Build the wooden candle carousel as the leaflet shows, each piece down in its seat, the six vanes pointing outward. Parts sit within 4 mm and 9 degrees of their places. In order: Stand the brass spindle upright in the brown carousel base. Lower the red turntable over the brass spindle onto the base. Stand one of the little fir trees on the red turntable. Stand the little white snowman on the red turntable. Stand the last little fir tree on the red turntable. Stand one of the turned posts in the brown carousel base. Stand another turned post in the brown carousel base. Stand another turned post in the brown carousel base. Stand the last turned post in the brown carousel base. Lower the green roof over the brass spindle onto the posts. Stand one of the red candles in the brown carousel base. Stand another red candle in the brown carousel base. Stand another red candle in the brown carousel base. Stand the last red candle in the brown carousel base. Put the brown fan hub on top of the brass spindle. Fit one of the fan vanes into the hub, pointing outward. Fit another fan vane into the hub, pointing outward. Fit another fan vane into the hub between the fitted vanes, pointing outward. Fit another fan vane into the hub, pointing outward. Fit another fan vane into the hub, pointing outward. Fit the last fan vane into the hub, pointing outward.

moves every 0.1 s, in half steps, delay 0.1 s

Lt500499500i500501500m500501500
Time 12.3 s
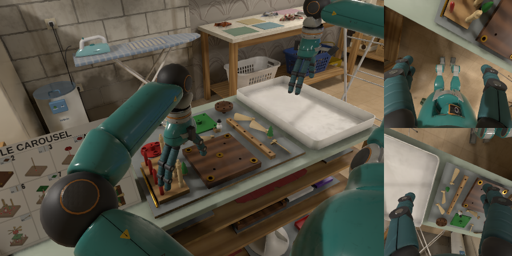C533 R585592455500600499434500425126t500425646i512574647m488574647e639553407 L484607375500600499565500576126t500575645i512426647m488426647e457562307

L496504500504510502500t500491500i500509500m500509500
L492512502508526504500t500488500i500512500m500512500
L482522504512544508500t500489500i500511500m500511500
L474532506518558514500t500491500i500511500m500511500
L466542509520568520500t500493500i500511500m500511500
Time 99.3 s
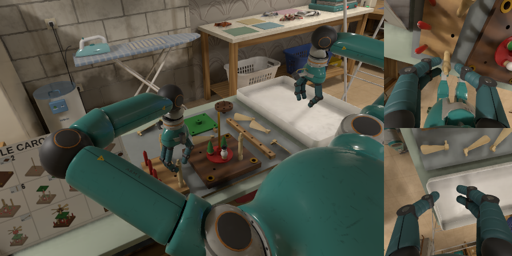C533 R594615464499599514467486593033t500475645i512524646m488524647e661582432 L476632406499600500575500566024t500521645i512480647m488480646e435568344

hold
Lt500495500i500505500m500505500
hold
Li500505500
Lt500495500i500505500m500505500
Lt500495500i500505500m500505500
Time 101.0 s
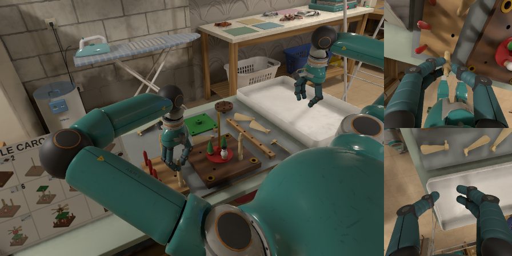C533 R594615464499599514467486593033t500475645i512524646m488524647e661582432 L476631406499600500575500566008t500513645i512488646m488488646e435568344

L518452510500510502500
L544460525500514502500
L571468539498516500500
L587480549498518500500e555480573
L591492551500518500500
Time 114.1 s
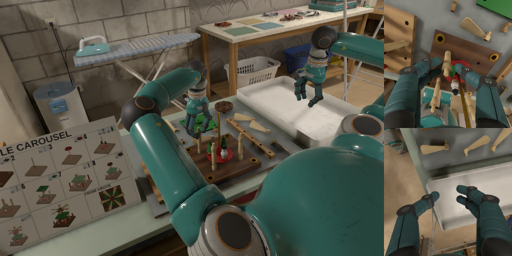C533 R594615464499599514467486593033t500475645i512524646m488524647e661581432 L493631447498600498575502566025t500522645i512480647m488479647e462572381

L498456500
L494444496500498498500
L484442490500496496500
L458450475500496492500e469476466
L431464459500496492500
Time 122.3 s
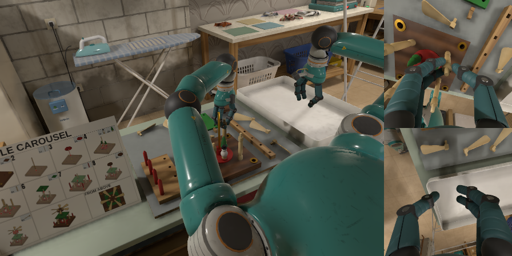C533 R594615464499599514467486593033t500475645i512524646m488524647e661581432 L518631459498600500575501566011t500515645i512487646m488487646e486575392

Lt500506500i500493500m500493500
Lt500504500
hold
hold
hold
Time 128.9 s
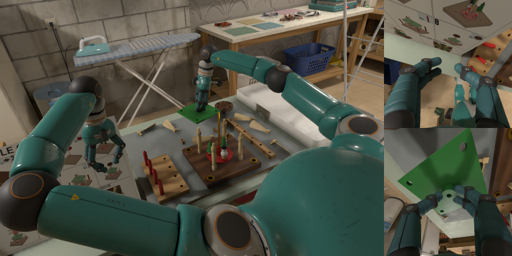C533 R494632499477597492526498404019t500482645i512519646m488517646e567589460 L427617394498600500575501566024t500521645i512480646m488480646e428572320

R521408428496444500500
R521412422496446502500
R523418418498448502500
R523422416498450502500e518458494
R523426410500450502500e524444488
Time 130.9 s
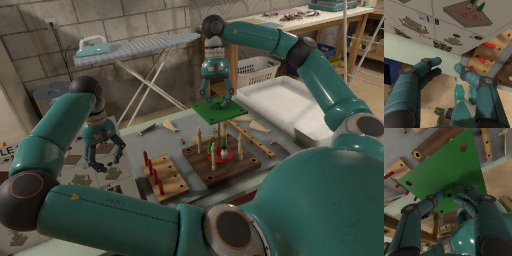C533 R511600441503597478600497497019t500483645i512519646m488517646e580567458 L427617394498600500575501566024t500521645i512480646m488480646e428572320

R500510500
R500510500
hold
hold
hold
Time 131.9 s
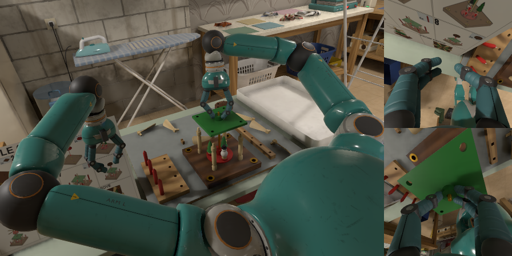C533 R511611441503598478600497497019t500483645i512519646m488517646e582572460 L427617394498600500575501566024t500521645i512480646m488480646e428572320

R502530500e504508504
R500522500e504504502
R500516500e502504502
R500510500
hold
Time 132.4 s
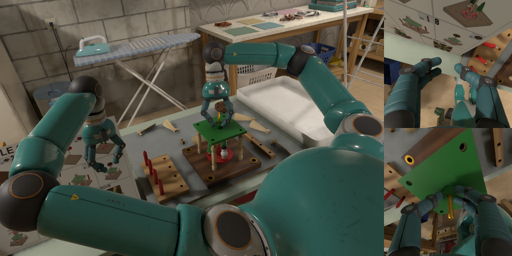C533 R511619441503598478600496497019t500483645i512519646m488517646e583575461 L427617394498600500575501566024t500521645i512480646m488480646e428572320

hold
hold
R500504500
R500510500
R502516500
R500516500
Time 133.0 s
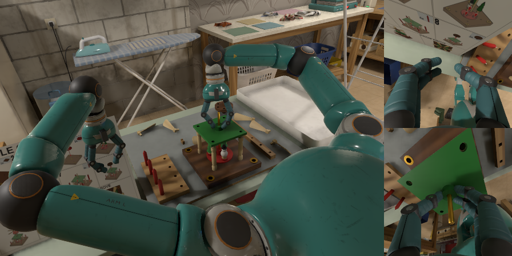C533 R511621441503598478600497497019t500483645i512519646m488517646e583576462 L427617394498600500575501566024t500521645i512480646m488480646e428572320

R500516500
R500514500
R500508500
R500502500
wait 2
Rt500512496i500489497m500490497
Rt500499500i500499500m500499500
Rt500499500i500501500m500501500
Rt500498500i500503500m500503500
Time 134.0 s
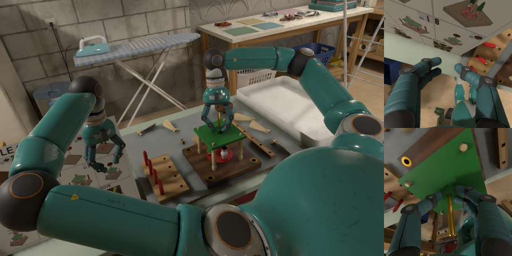C533 R511624441503598478600497497020t500482645i512520647m488518646e583577462 L427617394498600500575501566024t500521645i512480646m488480646e428572320

Rt500497500i500504500m500504500
R500502500t500493500i500506500m500507500
Rt500493500i500507500m500507500
Ri500507500m500504500
Ri500507500
Ri500506501
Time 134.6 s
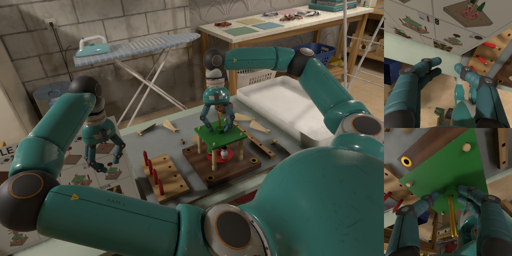C533 R511624441503598478600497497036t500473645i512526646m488526647e583577462 L427617394498600500575501566024t500521645i512480646m488480646e428572320

R500498500
R500492500
R500490500i500501501
Ri500496500
hold
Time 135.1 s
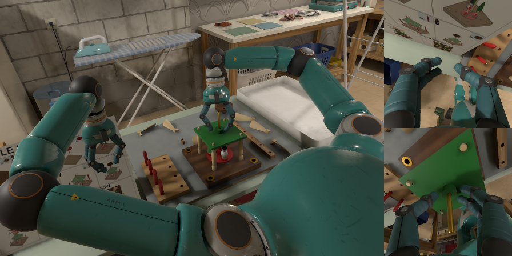C533 R511623441503598478600496497039t500473645i512531647m488526647e583577462 L427617394498600500575501566024t500521645i512480646m488480646e428572320

hold
Ri500498500
R500488502 L492498494
R500464504 L478494484
R498446486502500502500t500504501i500495500m500495500 L460490471
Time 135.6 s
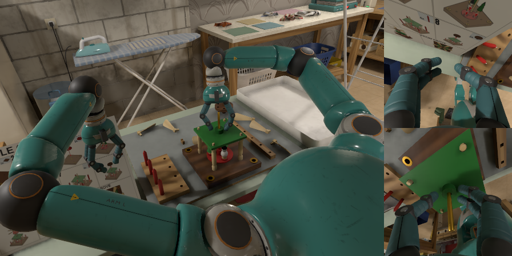C533 R511622441503598478600497497037t500473645i512527647m488526647e583577462 L426617393498600500575501566024t500521645i512480646m488480646e428572320

R495442452504504504500 L443486461
R477456424508506506500t500504500i500494500m500495500 L437486455
R449480415510508508500t500505500i500495500m500495500e452464473 L437486457
R421508425510508508500t500507498i500495499m500495499 L447490465
R403528446510506506500t500503500i500497500m500498500 L462492475
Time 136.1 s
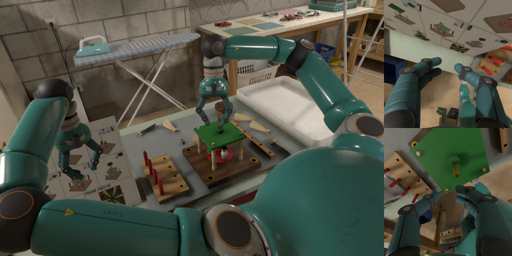C533 R505611428497599484600502493027t500477646i512521647m488521647e578568457 L412613383499600500575501566024t500521645i512480646m488480646e428574312

R393540462510502502500t500507497i500494498m500494498 L478494484
R389544466510500500500t500499500i500500501m500500501
R389546468508500500500i500501500m500501500 L498500500
R391546468508500498500t500497502
R398550472508498496500i500501500m500501500
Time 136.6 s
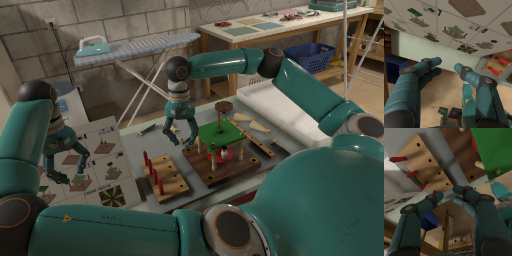C533 R477621416496600493600503491019t500482644i512517647m488517646e550571444 L407612379499600500575501566024t500521645i512480646m488480646e428574310

R404556478510498496500
R424556487508498496500
R450546495506496498500
R474530502504498500500
R490514502502500500500
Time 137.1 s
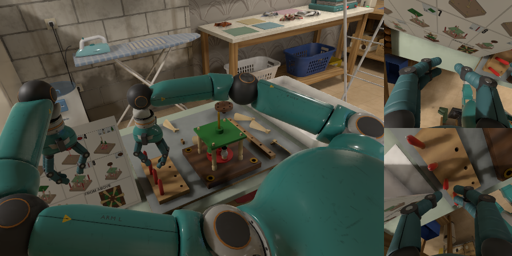C533 R456633410501600499600499493021t500480646i512518646m488518646e528580423 L407612379499600500575501566024t500521645i512480646m488480646e428574310

hold
hold
hold
R500512502
R500526502
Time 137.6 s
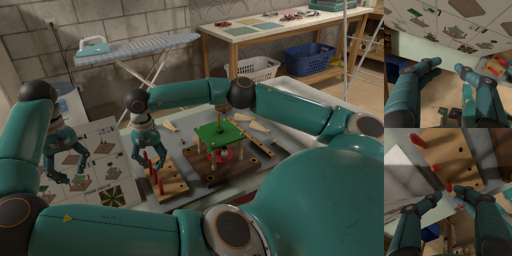C533 R454636410501600501600499494021t500480646i512519646m488518646e527582421 L407612379499600500575501566024t500521645i512480646m488480646e428574310

R500530500
R500528500
R500526500500498502500
R502522500
R502514500
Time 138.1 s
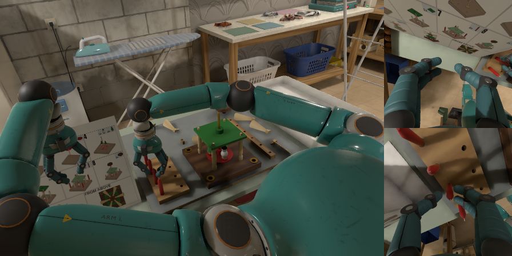C533 R454644410500600501600500495021t500480646i512519646m488518646e527585423 L407612379499600500575501566024t500521645i512480646m488480646e428574310

R500504500
hold
Rt500505500i500496500m500496500
Rt500506500i500495500
Rt500506500m500495500
Rt500506500i500495500m500495500
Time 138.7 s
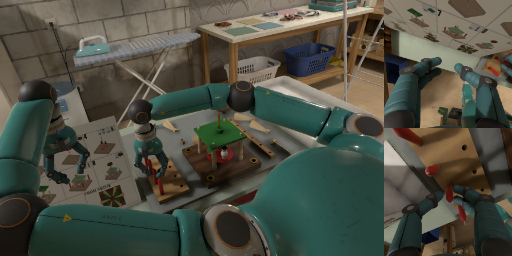C533 R454645410500600501600500495015t500484646i512516647m488516646e528586424 L407612379499600500575501566024t500521645i512480646m488480646e428574310

Rt500506500i500495500m500495500
Rt500506500i500495500m500495500
Rt500501500i500495500m500498500
Rt500503498i500498499m500498499
Rt500506497i500496498m500496498
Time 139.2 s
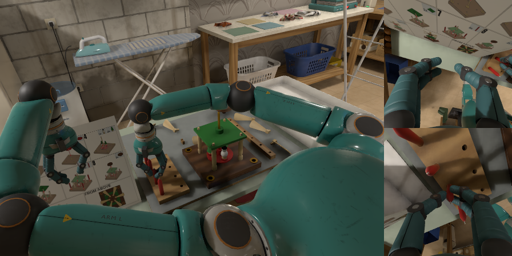C533 R454645410500600501600500495005t500489647i512511647m488512647e528586424 L407612379499600500575501566024t500521645i512480646m488480646e428574310

Rt500510495i500495497m500494497
hold
Rt500508497
hold
Rm500494498
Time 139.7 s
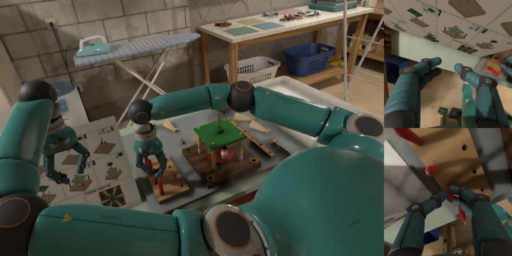C533 R454645410500600501600500495003t500491645i512510646m488511646e528586424 L407612379499600500575501566024t500521645i512480646m488480646e428574310

hold
R500496500i500495498
R500480500m500493498
R500460502t500508496
R504446506500502502500i500494498
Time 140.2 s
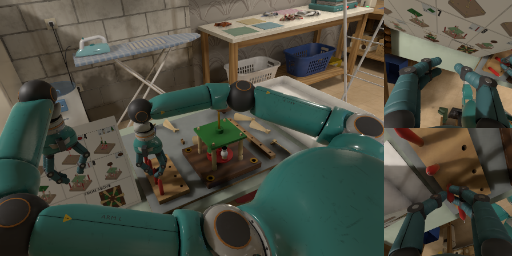C533 R454643410500600501600500495003t500491645i512510646m488511646e528585424 L407612379499600500575501566024t500521645i512480646m488480646e428574310

R510440516498504506500
R525438542496506510500
R539442567496508512500 L500500500
R549450585496510512500e575468575
R555462591494508510500e577476571
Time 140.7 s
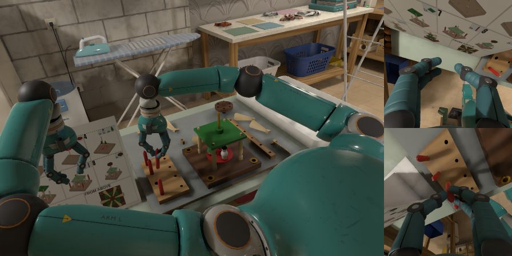C533 R459627419493600499599507490002t500491645i512510646m488511647e536576433 L407612379499600500575501566024t500521645i512480646m488480646e428574310

R561470591494508508500
R566474593496508506500
R567476591498506504500
R571480587498506502500
R575480585498506502500
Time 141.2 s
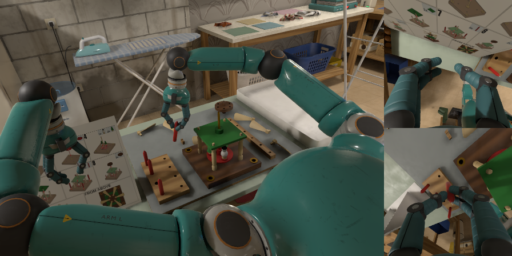C533 R475619444485599496597514482002t500491645i512510646m488511647e558572450 L407612379499600500575501566024t500521645i512480646m488480646e428574310

R579480581498506500500
R585482575498506498500t500507497m500492497
R589484567500506496500
R595488558502508492500
R599500548502508490500e572492511
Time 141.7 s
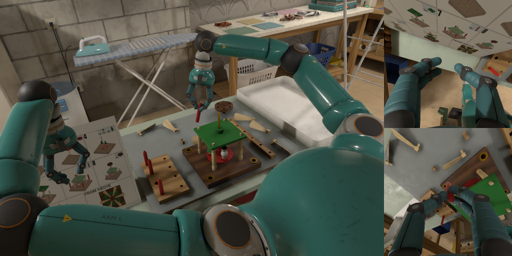C533 R495614464485599495596514477002t500491645i512510646m488511647e579572459 L407612379499600500575501566024t500521645i512480646m488480646e428574310

R592528528502508486500
R582556511504508482500
R554578497504506482500
R526584490504504486500
R508570490502502492500
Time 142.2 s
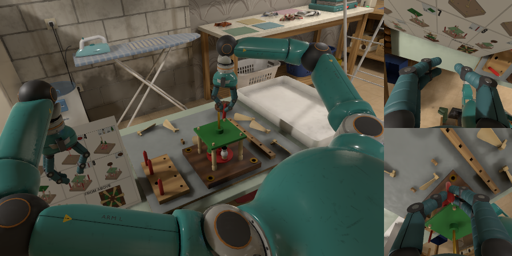C533 R519622473496600499595503470002t500491645i512510646m488511647e595575463 L407612379499600500575501566024t500521645i512480646m488480646e428574310

R502548494500502496500
R500524498
R500508500
hold
hold
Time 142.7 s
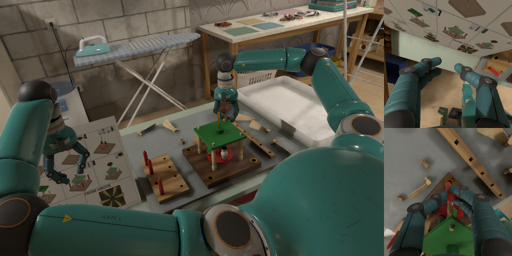C533 R521635471502600500595498468002t500491645i512510646m488511647e595579464 L407612379499600500575501566024t500521645i512480646m488480646e428574310

R498508500498500494500
R496516500494500490500
R496516500
R498512500498500498500
R500510500
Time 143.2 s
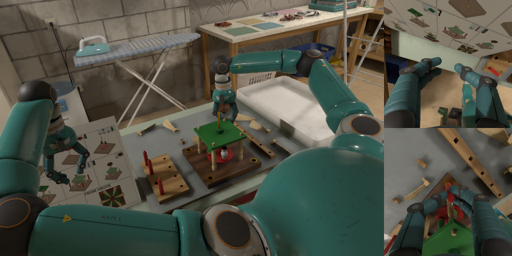C533 R521638471506600497595493468002t500491645i512510646m488511647e592580464 L407612379499600500575501566024t500521645i512480646m488480646e428574310

R500510500
hold
hold
hold
R500508500i500495498m500491496
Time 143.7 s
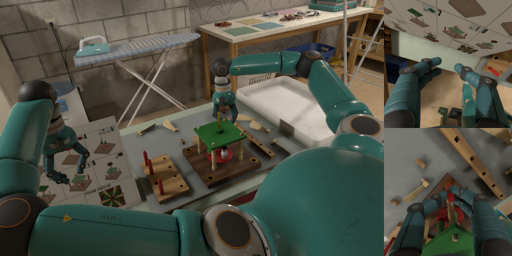C533 R521640471506600497595493469002t500491645i512510646m488511647e592581464 L407612379499600500575501566024t500521645i512480646m488480646e428574310

R500518500
R500520500
R500518500
R500510500
hold
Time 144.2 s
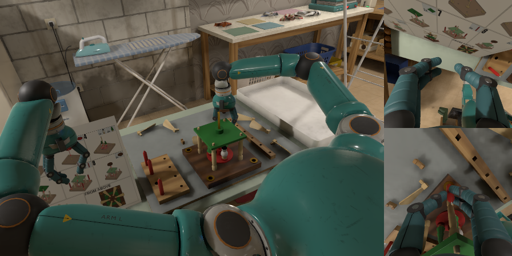C533 R521644471506600497595493469002t500491645i512510646m488511646e592582465 L407612379499600500575501566024t500521645i512480646m488480646e428574310

hold
Rt500505498i500496498m500494497
Rt500502499i500499499m500498499
Rt500499500i500501500m500501500
Rt500498500i500502500m500502500
Rt500497500i500503500m500503500
Rt500496500i500505500m500504500
Rt500492500i500509500m500508500
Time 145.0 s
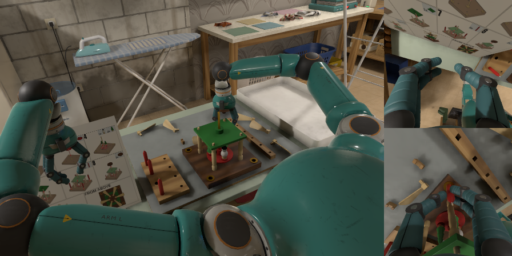C533 R521644471506600497595493469007t500488645i512512646m488513646e592583465 L407612379499600500575501566024t500521645i512480646m488480646e428574310

hold
R500500500i500504500m500503500
hold
Rt500499500
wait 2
R500478500 L520500516496502502500t500499500i500501500m500501500
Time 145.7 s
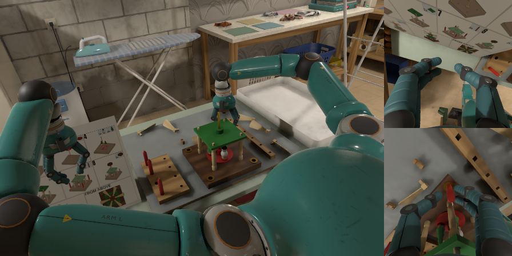C533 R521644471506600497595493469021t500481645i512519646m488519646e592583465 L407612379499600500575501566024t500521645i512480646m488480646e428574310

R500454502e498474494 L543500533492506502500t500493498i500506499m500505499e505484534
R504440508 L565500551488512504500t500498500i500502500m500501500
R516440514 L579500561484516504500t500491497i500507498m500507498
R545454533 L589500571484516504500t500502502i500499501m500499501
R573472553i500499501 L589500575490514502500
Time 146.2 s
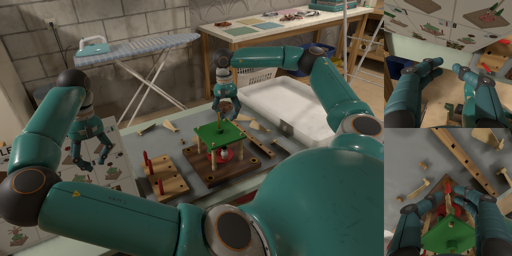C533 R523631474506600497595493469022t500481645i512519646m488519646e593577463 L422612391495599490581510558014t500515644i512484646m488484645e429571322

R589488561 L587498581496512498500t500505502e525484584
R591496561 L581500585500510496500i500498500e531484581
R591502563 L571510587506510496500
R591504563 L563524591508508496500
R583504559 L545542591510508494500
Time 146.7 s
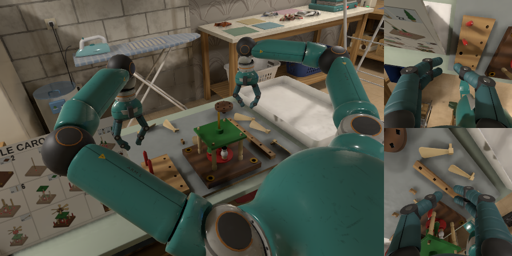C533 R547629491506600496595493468021t500481645i512518647m488519646e610578463 L443614414495599489587509548021t500520646i512482646m488482647e435568345

R575504553 L525558588512506494500
R557504539e528498492 L499574570512506494500
R536500525 L479576550510504496500
R518498512 L472562530508502496500
L476544516506502498500
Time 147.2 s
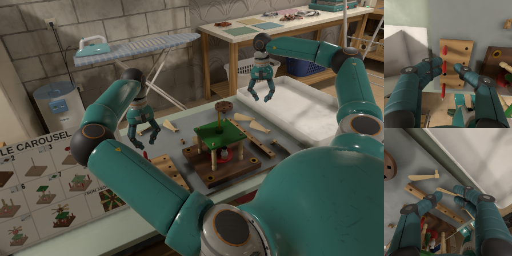C533 R562629502506600496595493469021t500481645i512518647m488519646e620579461 L446629433499600497589502545021t500520646i512482646m488482647e439576360

R500500500 L486522506
hold
hold
L500500500
L500502500
L500514500
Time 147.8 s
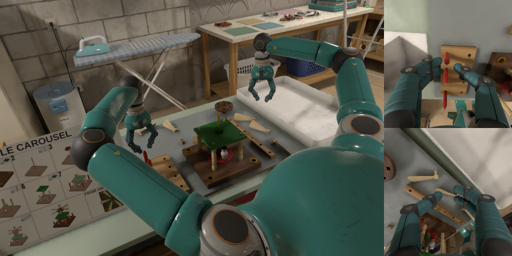C533 R563630502506600497595493469021t500481645i512518647m488519646e620579461 L443635435500600500590500544021t500520646i512481646m488482647e438580361

L500526500
L500530500
L502528500
L502526500
L500522500
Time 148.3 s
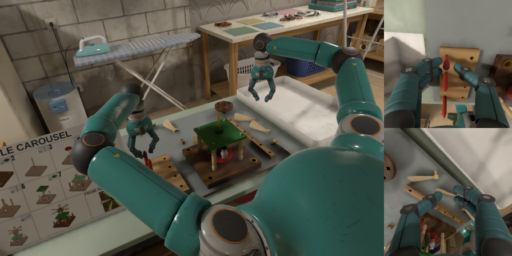C533 R563630502506600497595493469021t500481645i512518647m488519646e620579461 L443641435500600500590500544021t500520646i512481646m488482647e437582361

L500512500
L500504500
hold
Lt500496500i500504500m500504500
Lt500495500i500505500m500505500
Lt500495500m500505500
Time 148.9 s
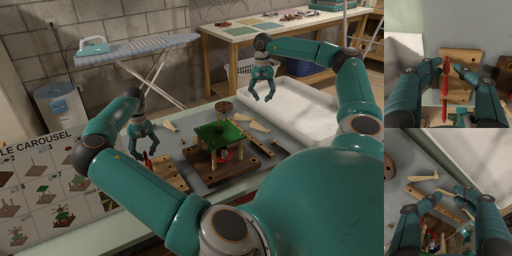C533 R563630502506600497595493469021t500481645i512518647m488519646e620579461 L443644435500600500590500544020t500519646i512482646m488482647e437584361

Lt500495500i500505500m500505500
Lt500495500i500505500m500505500
Lt500495500i500505500m500505500
Lt500495500i500505500m500505500
Lt500498499i500501499m500502499
